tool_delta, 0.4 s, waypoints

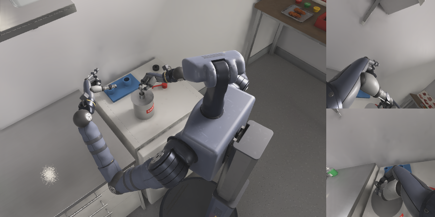R -145 1010 922, -70 51 -50, -58 0 81, 2, tips 16 35 125, 16 58 126, 7 45 63, -10 43 56, -22 42 51. L -279 799 795, 67 14 73, 70 20 -68, 72, tips 15 12 123, 16 -105 124, 6 -44 74, -10 -40 67, -21 -39 59. Base. Camera 1220, -2 79 61, 100 3 0

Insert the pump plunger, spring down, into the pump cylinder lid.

R488500507500500500498t501511497i502488496m500500500r500500500l501499501 L500500500500500500501t500500500i500500500m500500500r500500500l500500500 B500500500
